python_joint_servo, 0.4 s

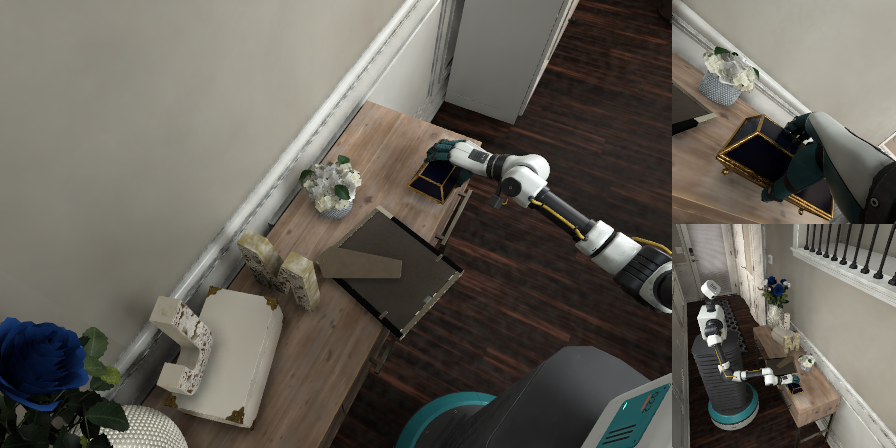R joints 10 33 85 56 -28 -26, 578 -414 866, 53 6 -85, 84 14 53, 85, tips 15 -7 124, 21 93 125, 4 94 126, -12 94 121, -28 87 109. Torso joints 380. Base. Camera 248 256 1798, 39 -34 -86, -72 -69 -6
arm.servo_j([0.174, 0.583, 1.483, 0.970, -0.485, -0.450])
arm.gripper.move(0.085)
arm.move_thumb(0.015, -0.007, 0.124)
arm.move_index(0.021, 0.093, 0.125)
arm.move_middle(0.004, 0.094, 0.126)
arm.move_ring(-0.012, 0.094, 0.121)
arm.move_little(-0.028, 0.087, 0.109)
torso.move(0.380)
base.move(0.000, 0.000, 0.000)

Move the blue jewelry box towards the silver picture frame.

arm.servo_j([0.252, 0.587, 1.313, 1.300, -0.521, -0.832])
arm.gripper.move(0.071)
arm.move_thumb(0.015, 0.016, 0.127)
arm.move_index(0.020, 0.077, 0.125)
arm.move_middle(0.004, 0.085, 0.125)
arm.move_ring(-0.012, 0.089, 0.121)
